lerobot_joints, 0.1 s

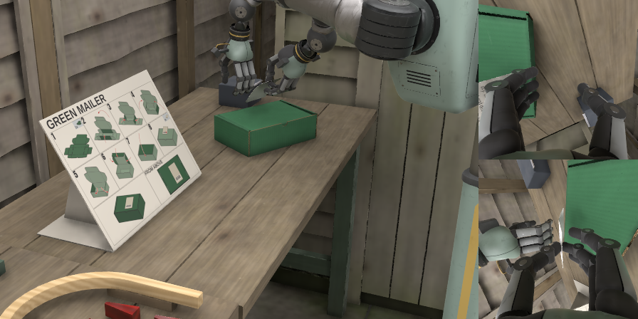R joints 114 -1 -121 111 -72 -35 25, 587 12 184, 77 -1 -64, -64 1 -77, 0, tips 0 -3 142, 23 25 147, 0 11 143, -23 25 147. L joints 99 -11 -128 33 -66 31 -46, 731 18 143, 17 -2 -98, 98 -12 17, 64, tips 0 42 145, 23 -40 147, 0 -40 147, -23 -40 147. Torso joints 726. Base. Camera -632 1334 702, 66 -65 -39, -70 -71 1
{"right_j1.pos": 113.8, "right_j2.pos": -1.4, "right_j3.pos": -120.8, "right_j4.pos": 110.7, "right_j5.pos": -71.9, "right_j6.pos": -34.9, "right_j7.pos": 24.6, "right_grip.pos": 0, "right_thumb_x.pos": 0.0, "right_thumb_y.pos": -2.9, "right_thumb_z.pos": 142.2, "right_index_x.pos": 23.0, "right_index_y.pos": 25.0, "right_index_z.pos": 146.6, "right_middle_x.pos": 0.0, "right_middle_y.pos": 10.9, "right_middle_z.pos": 142.6, "right_ring_x.pos": -23.0, "right_ring_y.pos": 24.7, "right_ring_z.pos": 146.6, "left_j1.pos": 99.2, "left_j2.pos": -10.9, "left_j3.pos": -127.5, "left_j4.pos": 33.1, "left_j5.pos": -65.5, "left_j6.pos": 30.6, "left_j7.pos": -45.6, "left_grip.pos": 51, "left_thumb_x.pos": 0.0, "left_thumb_y.pos": 41.5, "left_thumb_z.pos": 145.1, "left_index_x.pos": 23.0, "left_index_y.pos": -40.1, "left_index_z.pos": 146.6, "left_middle_x.pos": 0.0, "left_middle_y.pos": -39.9, "left_middle_z.pos": 146.7, "left_ring_x.pos": -23.0, "left_ring_y.pos": -40.0, "left_ring_z.pos": 146.9, "t1.pos": 726.0, "forward.pos": 0.0, "left.pos": 0.0, "turn_left.pos": 0.0}

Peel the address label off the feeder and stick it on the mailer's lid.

{"right_j1.pos": 113.3, "right_j2.pos": -2.6, "right_j3.pos": -120.7, "right_j4.pos": 109.4, "right_j5.pos": -73.2, "right_j6.pos": -34.0, "right_j7.pos": 26.1, "right_grip.pos": 0, "right_thumb_x.pos": 0.0, "right_thumb_y.pos": 1.5, "right_thumb_z.pos": 139.0, "right_index_x.pos": 23.0, "right_index_y.pos": 25.1, "right_index_z.pos": 146.6, "right_middle_x.pos": 0.0, "right_middle_y.pos": 3.6, "right_middle_z.pos": 139.4, "right_ring_x.pos": -23.0, "right_ring_y.pos": 24.8, "right_ring_z.pos": 147.1, "left_j1.pos": 99.2, "left_j2.pos": -10.9, "left_j3.pos": -127.5, "left_j4.pos": 33.1, "left_j5.pos": -65.5, "left_j6.pos": 30.6, "left_j7.pos": -45.6, "left_grip.pos": 52, "left_thumb_x.pos": 0.0, "left_thumb_y.pos": 43.7, "left_thumb_z.pos": 145.1, "left_index_x.pos": 23.0, "left_index_y.pos": -41.8, "left_index_z.pos": 146.6, "left_middle_x.pos": 0.0, "left_middle_y.pos": -41.6, "left_middle_z.pos": 146.7, "left_ring_x.pos": -23.0, "left_ring_y.pos": -41.6, "left_ring_z.pos": 146.9, "t1.pos": 726.0, "forward.pos": 0.1, "left.pos": -0.1, "turn_left.pos": 0.0}
